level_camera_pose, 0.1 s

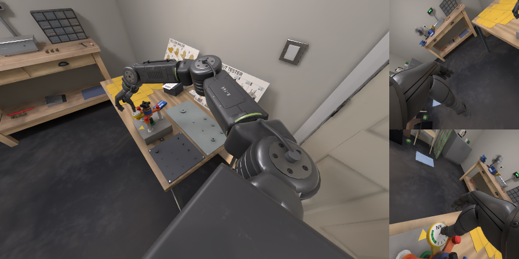R -325 413 496, 1 100 0, -99 1 13, 51, tips 15 9 106, 20 72 106, 5 73 106, -8 34 55, -18 33 50. L -468 252 71, 0 100 0, 74 0 -67, 81, tips 13 10 103, 18 -89 104, 3 -90 105, -11 -90 102, -24 -88 86. Base. Head -48 49. Camera 593, 0 75 66, 100 0 0
R419603374501600500401501513051t500500500i500500500m500500500r500500500l500500500 L383563268500600500574500433081t500500500i500500500m500500500r500500500l500500500 B500500500 E500500

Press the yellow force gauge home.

R419594373500600500401500513055t498495499i500503500m500503500 L383563267500600500574500433081
